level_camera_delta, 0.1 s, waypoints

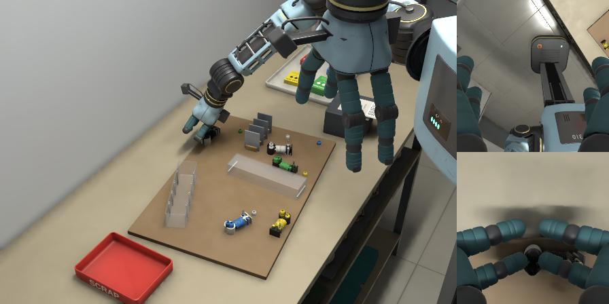R -88 1006 1375, -38 91 17, 41 0 91, 10, tips 18 -13 109, 19 13 109, -19 13 108, -19 -13 108. L 126 407 579, 0 100 0, -32 0 95, 112, tips 19 66 131, 19 -66 131, -19 -66 131, -19 66 131. Base. Camera 1040, 0 61 79, 100 0 0

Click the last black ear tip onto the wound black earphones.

R501486500500500500507t500497500i500504500m500504501r500496501 L499500501500500500500 B500500501
